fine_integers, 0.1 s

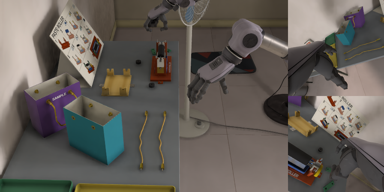R 406 -442 148, 0 0 -100, 97 -23 0, 23, tips 15 20 109, 23 73 110, 5 44 74, -11 40 66, -27 38 59. L 400 320 287, 0 0 -100, -100 0 0, 96, tips 15 12 123, 26 -105 124, 5 -106 125, -16 -106 122, -40 -102 103. Base. Camera 787 1354 1041, -14 -81 -57, -98 19 -3
40591,-44203,14785,24660,19450,57,2330,1527,1991,10868,2326,7285,10978,500,4357,7434,-1129,3987,6575,-2703,3753,5927,40012,32042,28686,22229,-22172,17,9600,1503,1199,12308,2592,-10543,12444,500,-10620,12530,-1612,-10634,12168,-3972,-10203,10318,0,0,0

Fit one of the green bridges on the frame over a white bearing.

40597,-46827,13919,24618,19501,56,1915,1578,2203,10783,2333,7012,10949,500,4357,7378,-1137,3986,6585,-2707,3752,5935,40004,32045,28683,22235,-22174,6,9600,1500,1195,12310,2592,-10540,12445,500,-10616,12531,-1612,-10633,12168,-3972,-10201,10319,-1,3,0
